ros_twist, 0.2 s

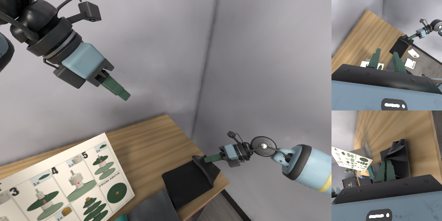R 446 -223 907, 19 78 -60, 23 -62 -75, 3. L 454 83 1246, 39 -41 -83, -73 -68 0, 35. Base. Head -6 34. Camera 184 -9 1367, 82 -8 -57, -10 -100 0

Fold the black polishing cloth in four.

right_twist: {linear: {x: -0.032, y: 0.078, z: -0.026}, angular: {x: 0.00, y: 0.00, z: 0.00}}
right_gripper: {position: 0.000}
left_twist: {linear: {x: 0.000, y: 0.000, z: 0.000}, angular: {x: 0.00, y: 0.00, z: 0.00}}
left_gripper: {position: 0.035}
cmd_vel: {linear: {x: 0.000, y: 0.000}, angular: {z: 0.00}}
head: {pan: 0.00, tilt: 0.00}
